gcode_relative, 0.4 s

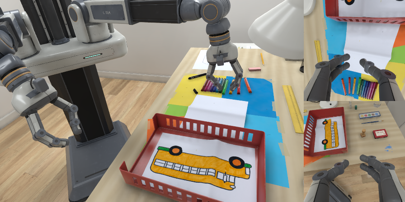R 671 -14 193, 45 36 -82, 63 -78 0, 25, tips 0 -22 145, 12 21 147, -12 21 146. L 616 487 139, 15 12 -98, -68 -71 -19, 23, tips 0 21 146, 12 -18 147, -12 -18 147. Camera 1088 67 496, -80 26 -55, 38 92 -12

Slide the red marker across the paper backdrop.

T1 G91 G1 X0.0 Y0.0 Z0.0 A0.0 B0.0 C0.0 S25.3
T2 G91 G1 X-50.6 Y66.3 Z-5.8 A0.1 B0.9 C0.6 S23.0
